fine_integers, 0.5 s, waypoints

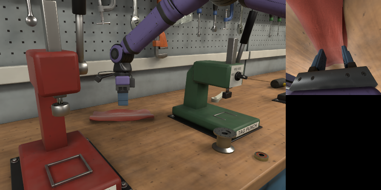R 1000 -152 937, -8 10 -99, 65 -75 -13, 46. Camera 480 423 1177, 57 -78 -27, -81 -59 0
100028,-15221,93708,-28252,-10621,631,4556

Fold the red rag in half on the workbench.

94610,-18989,100297,-29138,-10944,125,4556
